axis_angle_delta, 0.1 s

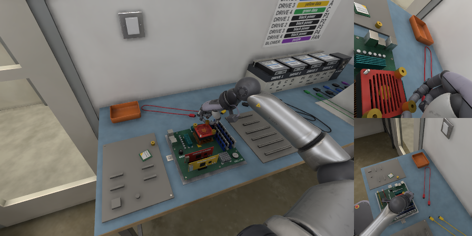R 445 -362 59, 0 0 -100, 89 45 0, 7, tips 14 24 90, 15 49 93, 6 36 62, -8 34 55. Base. Head -30 42. Camera 123 -44 479, 64 -37 -67, -50 -87 0

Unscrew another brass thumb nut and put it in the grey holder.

position: -0.1 0.0 0.0; rotation: -0.03 0.02 1.00 7.1; gripper: 0.0; thumb: 0.1 0.7 -0.3; index: 0.2 -0.5 -0.5; middle: 0.0 0.0 -0.2; ring: 0.0 0.0 -0.2
base: 0.0 0.0 0.0
head: -0.1 0.0
